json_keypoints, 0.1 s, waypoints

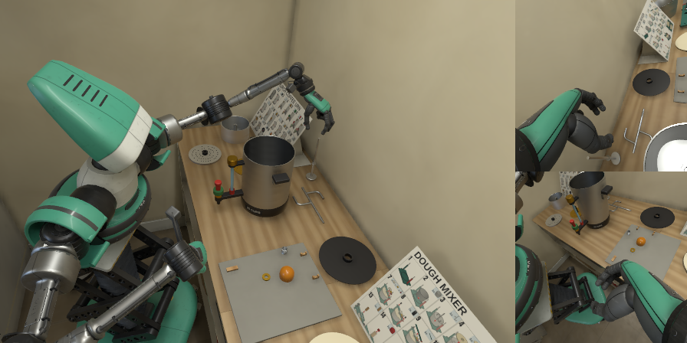R 311 -170 287, -69 17 -71, 58 72 -38, 29, tips 15 25 124, 24 69 125, 6 69 125, -10 40 66, -21 39 60. L 631 438 358, 3 -6 -100, -97 25 -4, 46, tips 15 -16 124, 24 -77 125, 6 -77 125, -10 -40 66, -22 -39 60. Base. Camera 575 -670 1034, -10 76 -64, 98 18 6
{"right": {"points": [393.0, -190.5, 372.1, 296.3, -187.5, 296.8, 324.8, -152.0, 277.9], "thumb": [14.5, 24.8, 124.5], "index": [23.7, 68.7, 125.4], "middle": [5.8, 69.4, 125.1], "ring": [-9.6, 40.0, 65.8], "little": [-21.4, 38.8, 59.7]}, "left": {"points": [627.3, 446.1, 478.0, 598.9, 446.8, 356.9, 662.6, 430.1, 359.7], "thumb": [15.2, -16.4, 124.4], "index": [24.0, -77.1, 125.2], "middle": [6.0, -77.5, 125.1], "ring": [-9.8, -40.1, 66.3], "little": [-21.6, -38.8, 59.6]}, "base": [0.0, 0.0, 0.000]}

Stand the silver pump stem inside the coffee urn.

{"right": {"points": [392.7, -190.6, 331.4, 296.4, -187.7, 255.7, 325.1, -151.9, 236.9], "thumb": [14.7, 24.2, 124.5], "index": [23.7, 68.5, 125.4], "middle": [5.8, 69.5, 125.1], "ring": [-9.6, 39.9, 65.7]}, "left": {"points": [626.5, 446.1, 436.4, 598.8, 447.0, 315.0, 662.8, 430.3, 318.3], "thumb": [15.8, -16.3, 124.3], "index": [23.2, -77.8, 125.2], "middle": [6.0, -77.3, 125.1], "ring": [-9.9, -40.1, 65.6], "little": [-21.4, -38.8, 59.6]}, "base": [0.2, 0.2, -0.001]}
